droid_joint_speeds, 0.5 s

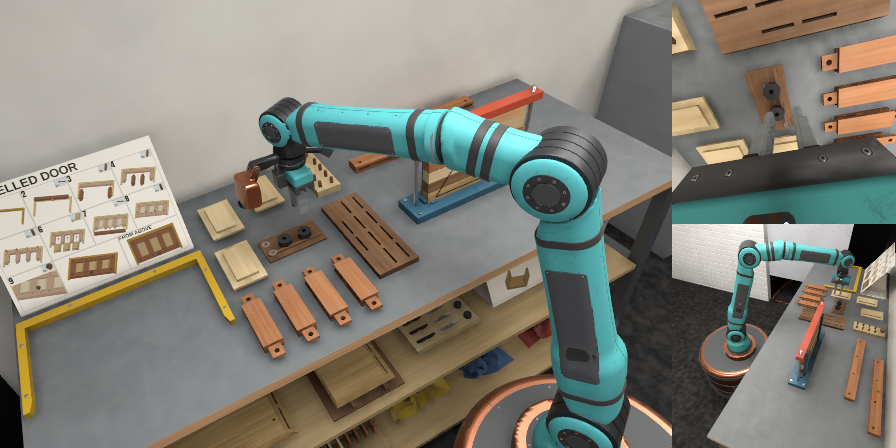R joints -36 12 88 0 80 -64, 645 415 135, 0 -1 -100, -99 -16 0, 25. Base. Camera -309 616 915, 72 -22 -66, -35 -93 -8

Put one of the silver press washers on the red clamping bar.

[-0.13, 0.15, 0.02, 0.01, -0.18, 0.11, 0.77, 0.000, 0.000, 0.000]
